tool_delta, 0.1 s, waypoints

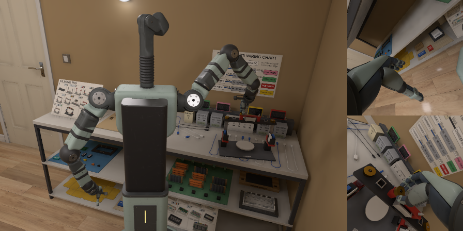R 447 580 1404, 0 100 1, 13 -1 99, 19, tips 10 23 104, 20 56 105, 4 54 105, -8 34 49. L -419 1092 1180, 2 100 1, 4 1 -100, 81, tips 13 10 103, 18 -89 104, 3 -90 105, -11 -90 102. Base. Camera 1620, 1 40 92, 100 -3 0

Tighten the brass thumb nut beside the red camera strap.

R502501499500500557486t506522492i499491497m500491496r500500499 L500500500500500500500t500500500 B500500500
